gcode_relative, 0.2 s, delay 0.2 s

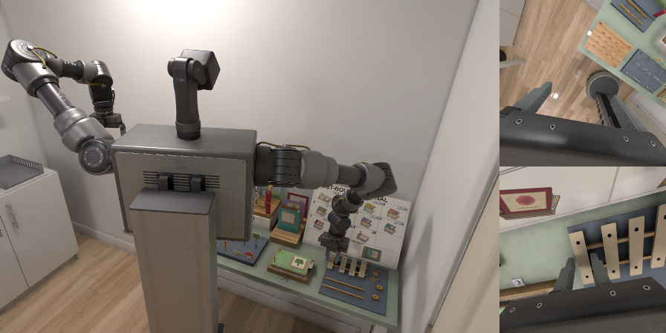R 361 -517 825, 0 0 -100, -33 -94 0, 30. L 425 436 1292, 0 0 -100, 0 -100 0, 110. Base. Camera -719 -216 1797, 89 6 -45, 8 -100 3

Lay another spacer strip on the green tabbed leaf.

T1 G91 G1 X0.0 Y0.0 Z0.0 A0.0 B0.0 C0.0 S15.9
